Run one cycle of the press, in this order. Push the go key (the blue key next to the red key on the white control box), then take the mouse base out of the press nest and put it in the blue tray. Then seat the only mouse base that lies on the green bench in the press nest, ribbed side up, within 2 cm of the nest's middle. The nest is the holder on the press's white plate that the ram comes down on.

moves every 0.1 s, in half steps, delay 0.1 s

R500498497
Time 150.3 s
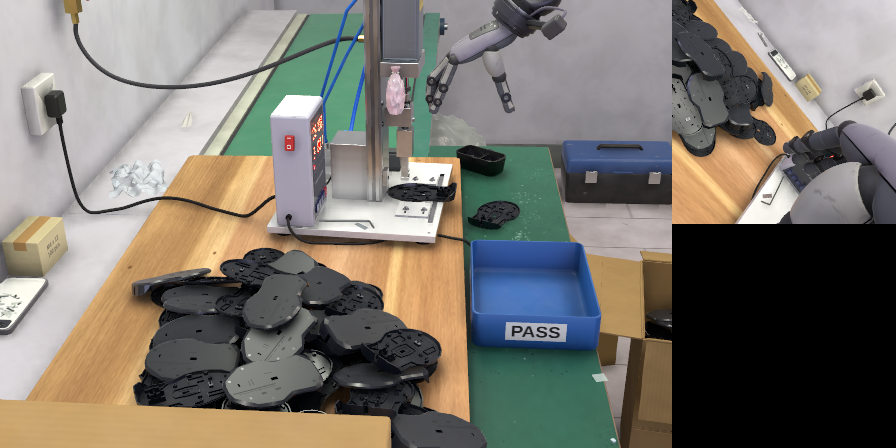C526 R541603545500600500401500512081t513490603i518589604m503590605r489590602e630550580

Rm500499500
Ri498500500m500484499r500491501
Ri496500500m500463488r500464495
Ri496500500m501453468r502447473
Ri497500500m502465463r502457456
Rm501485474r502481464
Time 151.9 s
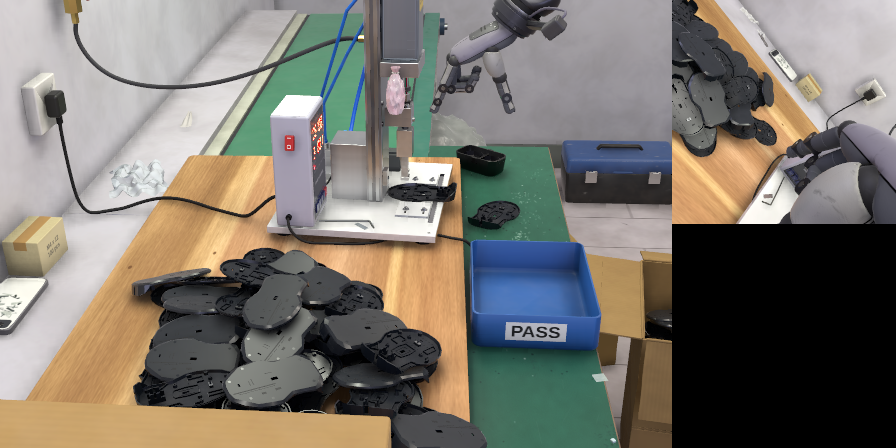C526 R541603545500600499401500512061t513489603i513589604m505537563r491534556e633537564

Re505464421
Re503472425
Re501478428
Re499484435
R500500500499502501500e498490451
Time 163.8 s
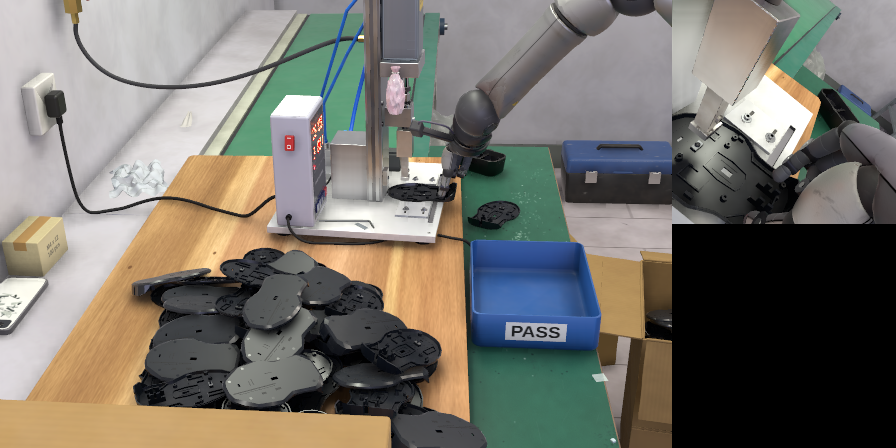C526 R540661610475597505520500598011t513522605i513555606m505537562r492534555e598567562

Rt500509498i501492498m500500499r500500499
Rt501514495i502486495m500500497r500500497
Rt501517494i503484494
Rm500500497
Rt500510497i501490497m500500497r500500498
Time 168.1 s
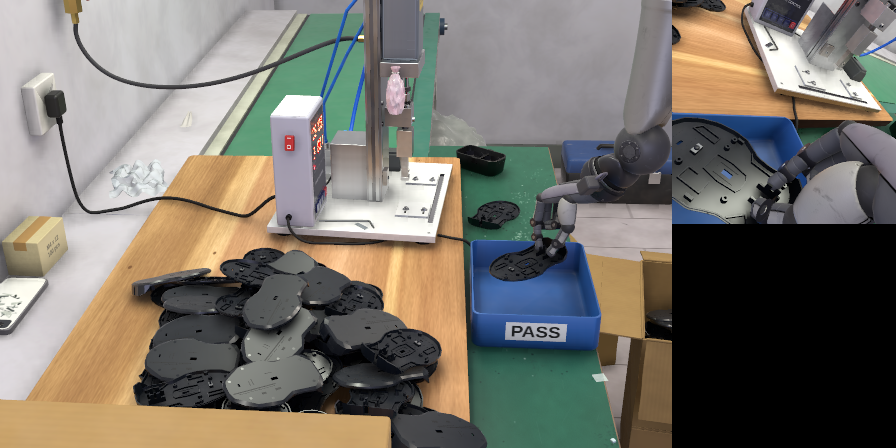C526 R569659543477596485445500584004t514527604i513550605m505538553r492536547e607545538

R503580500496498507500
R503568500496500507500
R501552499
R501534499
R501524499
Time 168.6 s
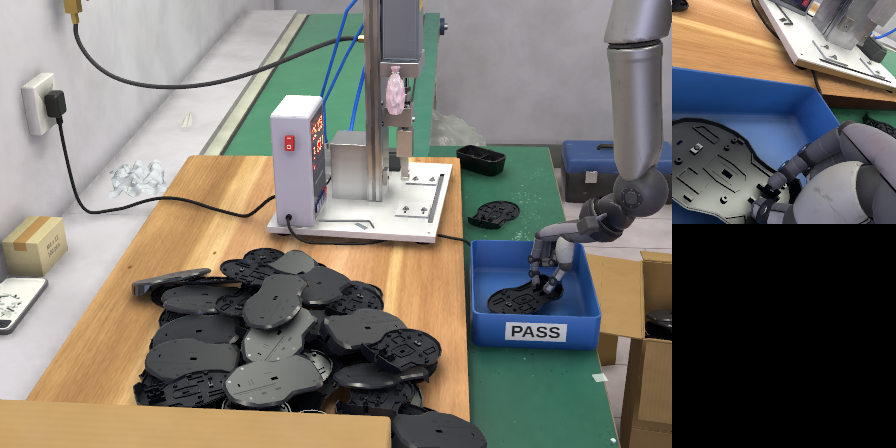C526 R569673543473595483445499583004t514527604i513550605m505538553r492536547e596559544

R501514499
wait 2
Rt500508498i501492497
Rt500509498i501490497
Rt500508498i501492497
R501500499501500499500t500503499i500497499
R500500497501500496500t500499500i500501500
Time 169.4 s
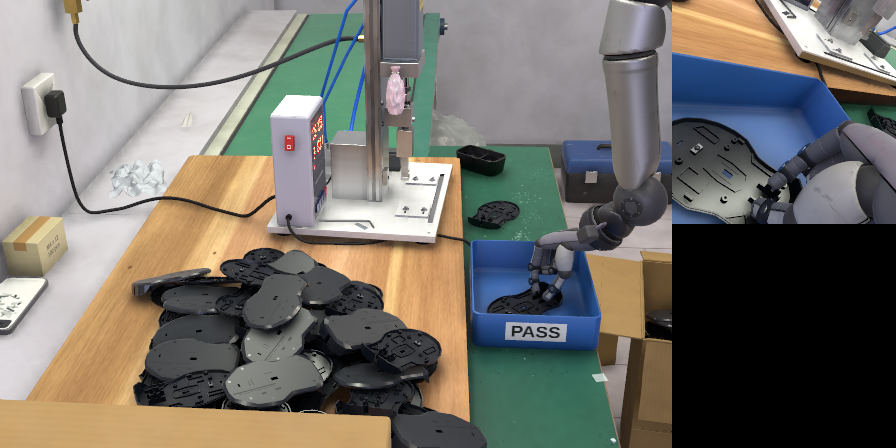C526 R570674543473595483445499583004t514527604i513551605m505538553r492536547e595561544

R499498499t500497500i500502500
R499496499t500496500i500503500
R500488500t500495500i500504500
R501478499t500491500i500510500m500499504r500499504
R501456499i500509500m500500505
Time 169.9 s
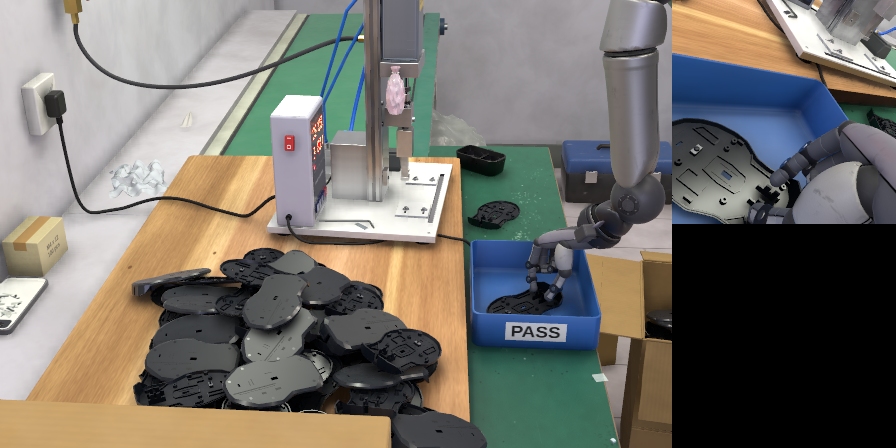C526 R569673543475595483445500583013t514521604i513557605m505537554r492536548e596559543

R501436499t499494500m500500505r500499504
R500412508503498500500i499503500m500500505r500499504
R499402524501496499500m500499504r500499504
R491420558501490499500m500499503
R487450591501484499500m500500502r500499502
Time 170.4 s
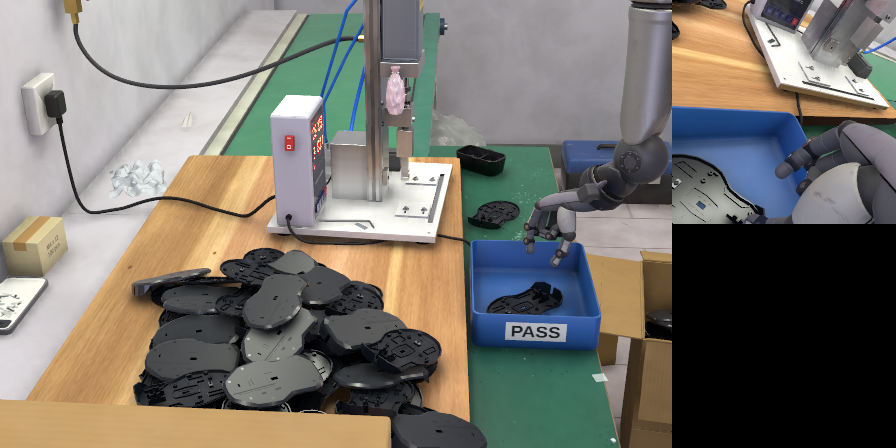C526 R569656547475595483443499582022t513515604i512564605m505536561r492534554e610543543

R482480616501480499500
R482494628501478499500
R482500630501478499500
R483500629503480497500
R482500628503480497500
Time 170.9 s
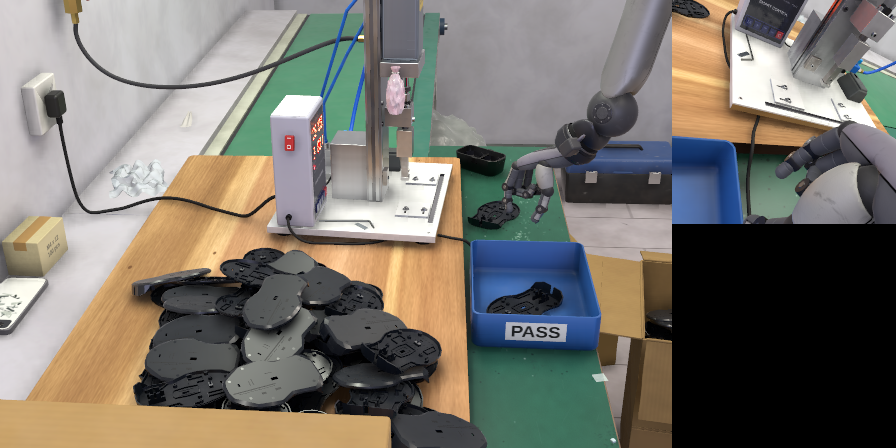C526 R565654574479596480431500572023t513515604i512564605m505537562r492533555e621544566

R483502626503480497500
R482504628501478499500
R483508626503478500500
R483520620503480500500
R486536606504484499500
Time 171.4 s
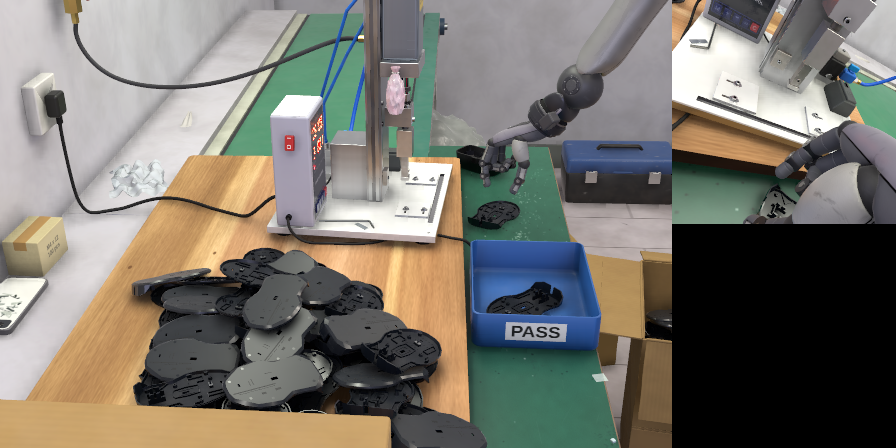C526 R561655602484596478420500560023t513515604i512564605m505537562r492533555e632555586

R490556574501490499500
R495564540501494499500
R497556514
R500538503
R501518499501500501500
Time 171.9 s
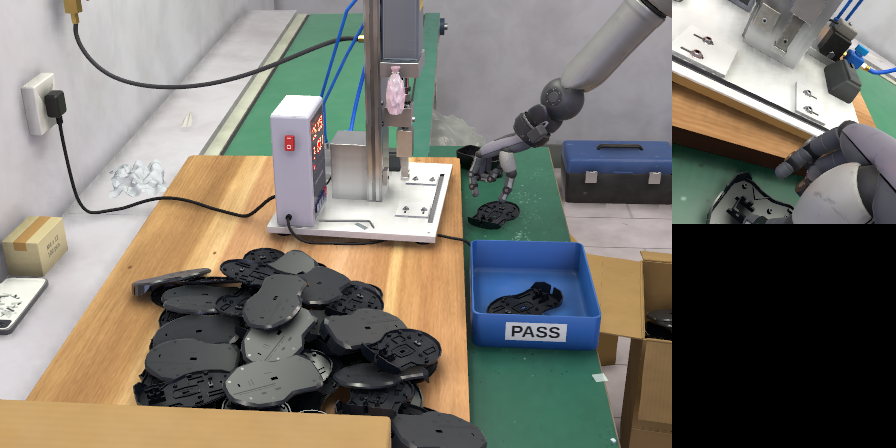C526 R560667612486597478417501555023t513515604i512564605m505537562r492533555e633569594

R501506499
R500500497
hold
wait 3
R500496497
hold
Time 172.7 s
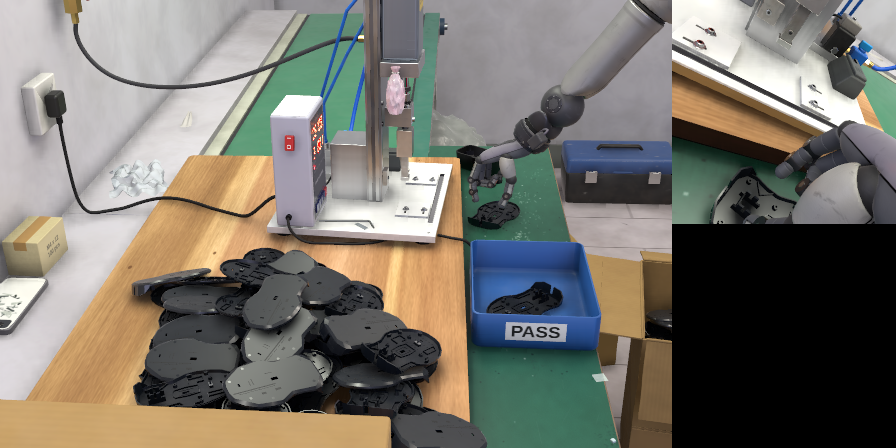C526 R560668612486597479417500555023t513515604i512564605m505537562r492533555e633570595

hold
R500498497
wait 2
R500506497
R500512497
R499526496
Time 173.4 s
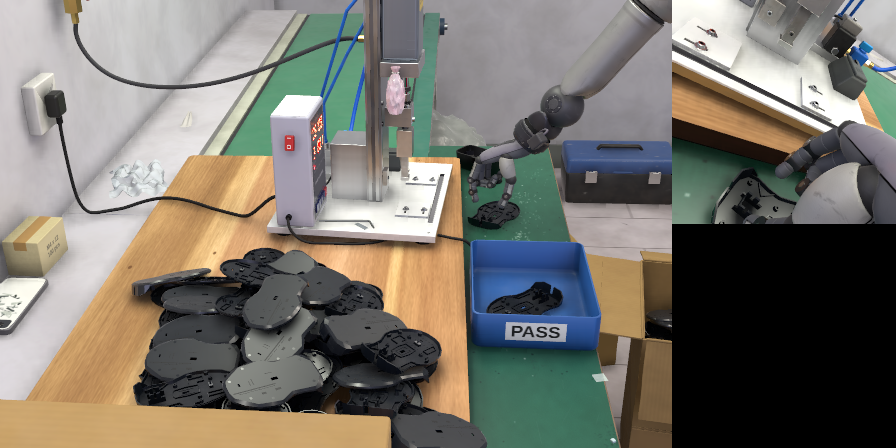C526 R560669611486597479417500555023t513515604i512564605m505537562r492533555e633571595

R497534494
R499534496
R499524499
R500512500
hold
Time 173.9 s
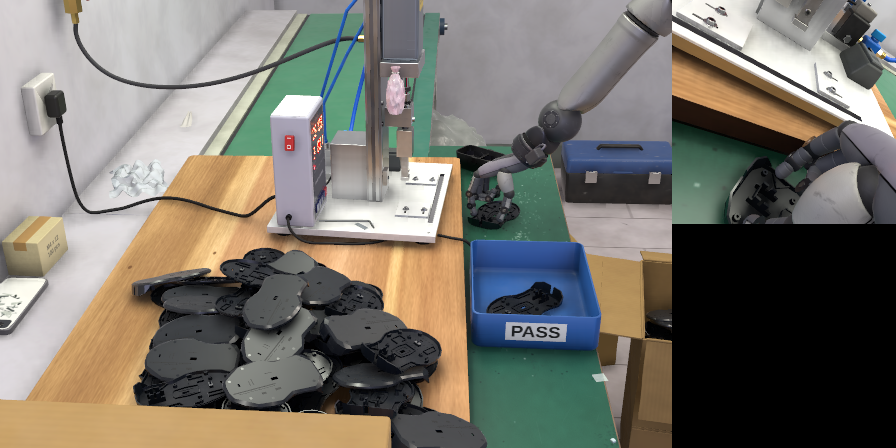C526 R560675611486597479417500556023t513515604i512564605m505537562r492533555e631575596

R500500497
hold
Rt500499501
Rt500504501i500497501
Rt500512500i501489500
Rt500512500i501488500
Rt500506500i501494500
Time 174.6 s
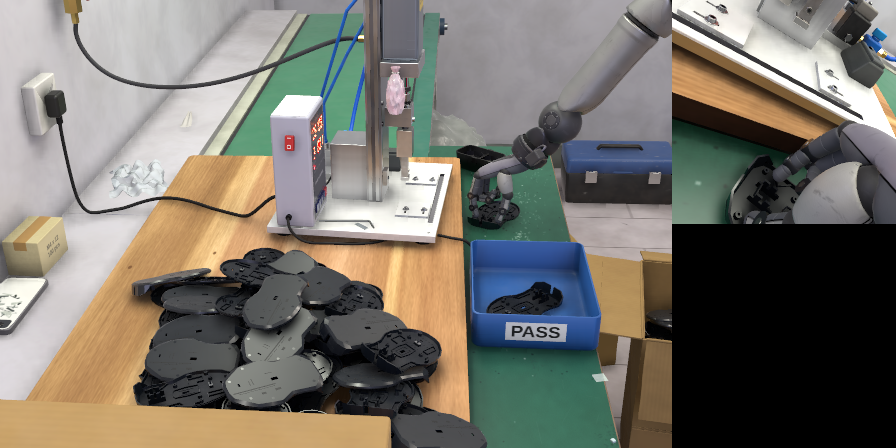C526 R560675611486597478417500555011t513523605i513555605m505537562r492533555e631575596

Rt500506498i500495498m500500499r500500499
Rt500512496i501489496m500500497r500500498
Rt501518494i502484494r500500497
Rt501512496i502488496m500500497
Rt500506499i501494499m500500497r500500498
Rt500504499i501495499r500500498
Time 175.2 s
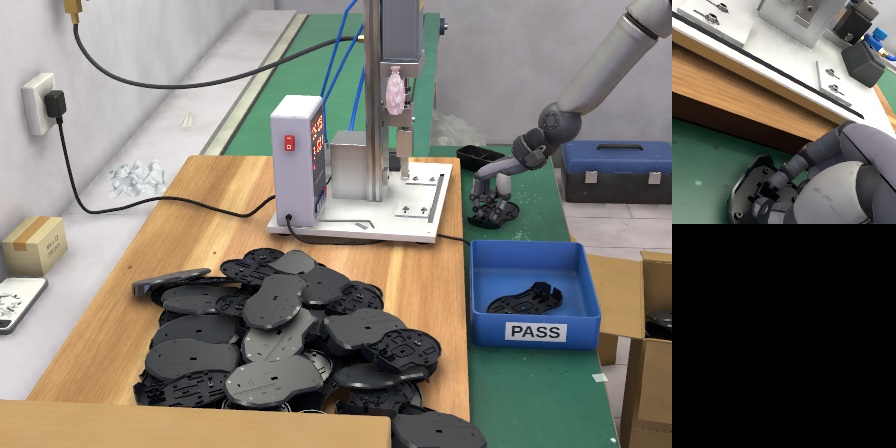C526 R560675611486597479417500555003t513528604i513551604m505537559r492533553e631576596

R501498499m500500497r500500498
R501490499r500500498
R501480499m500500498r500501498
R504472496500492500500t500506498m500500498
R510472496500482500500
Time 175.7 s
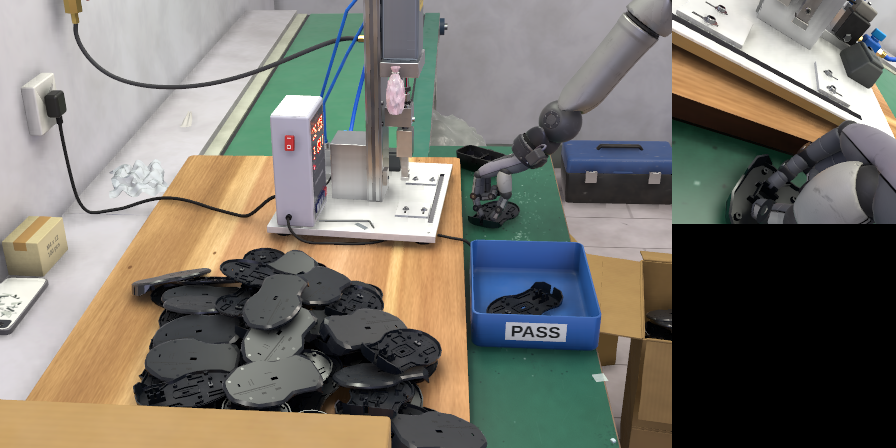C526 R560674611486597478417500555004t513527604i513551605m505537555r492534549e632574596

R517480497500470500500m500501499r500501499
R523488500500462500500
R525496500500456500500
R527498498500454500500
R525498497500454500500
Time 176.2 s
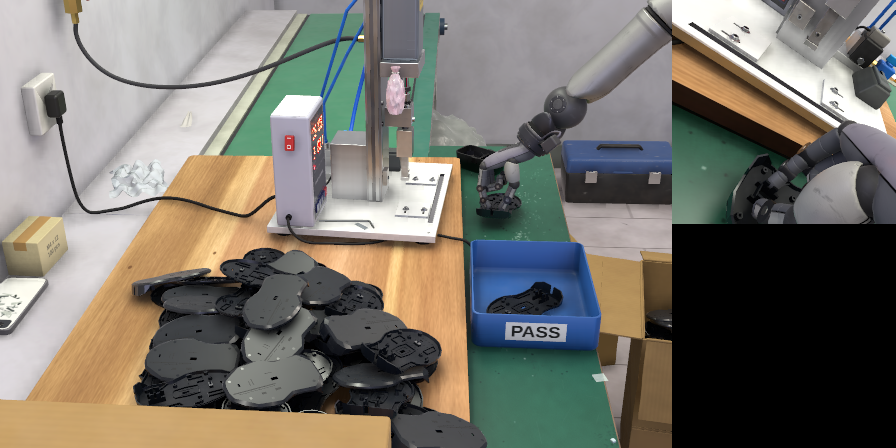C526 R564671611492597475406500533004t513527604i513551605m505538554r492535548e645581601

R525498497500454500500
R525498497500454500500
R527498498500452500500
R527498498500452500500
R525498497500454500500
